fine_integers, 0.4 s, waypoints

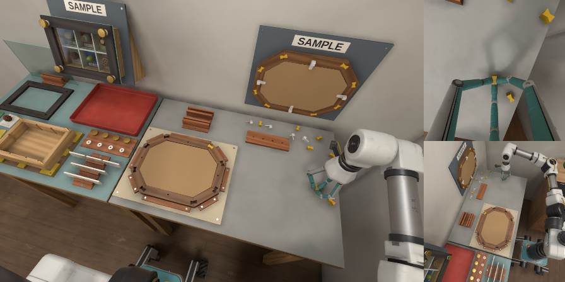R 538 -545 868, 0 0 -100, -26 -97 0, 5, tips 0 -9 199, 8 5 199, -7 4 199. Base. Camera 186 -238 1583, 53 13 -84, 25 -97 1
53841,-54487,86784,31143,-4128,25,519,0,-926,19853,806,518,19880,-701,415,19914,0,0,0

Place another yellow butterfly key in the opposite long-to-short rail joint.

51664,-46908,90973,31349,-2258,8,0,0,49,19506,-494,-383,19280,593,-346,19355,0,8,-1
